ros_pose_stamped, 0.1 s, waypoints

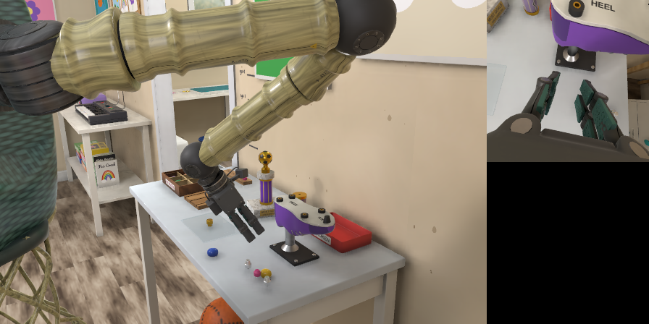R 489 -389 856, 40 -34 -85, -65 -76 0, 39. Base. Camera -407 -877 1344, 84 46 -29, 48 -88 -3
pose: {position: {x: 0.4892, y: -0.3892, z: 0.8556}, orientation: {x: 0.902, y: -0.335, z: 0.255, w: 0.093}}
gripper: {position: 0.0393}
base: {forward: 0.0000, left: 0.0000, turn_left: 0.000}

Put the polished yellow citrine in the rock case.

pose: {position: {x: 0.4474, y: -0.4426, z: 0.8443}, orientation: {x: 0.890, y: -0.372, z: 0.241, w: 0.104}}
base: {forward: -0.0003, left: 0.0000, turn_left: 0.000}
